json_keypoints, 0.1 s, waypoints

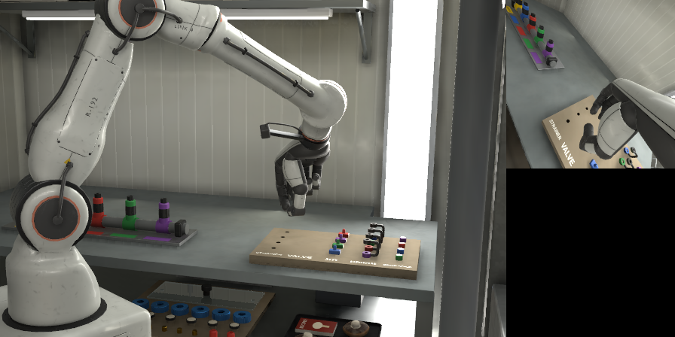R 603 -42 97, 0 1 -100, 52 85 1, 13, tips 25 42 155, 25 91 156, 9 62 105, -14 57 94, -30 55 84. Base. Camera -445 -993 472, 69 70 -19, 71 -70 1
{"arm": {"points": [603.4, -42.9, 216.9, 594.9, -55.5, 96.8, 611.8, -27.7, 97.1], "thumb": [24.6, 42.3, 154.5], "index": [24.7, 90.8, 156.4], "middle": [8.7, 61.5, 105.2], "ring": [-14.0, 56.9, 93.8], "little": [-30.5, 55.0, 84.5]}, "base": [0.0, 0.0, 0.000]}

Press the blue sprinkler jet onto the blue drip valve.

{"arm": {"points": [634.5, -113.7, 205.9, 626.1, -128.1, 85.9, 640.8, -98.4, 85.9], "thumb": [24.7, 42.4, 154.6], "index": [24.6, 91.0, 156.2], "middle": [8.6, 62.3, 105.6], "ring": [-14.2, 57.5, 93.2], "little": [-29.4, 55.6, 84.3]}, "base": [-0.2, 0.0, 0.000]}
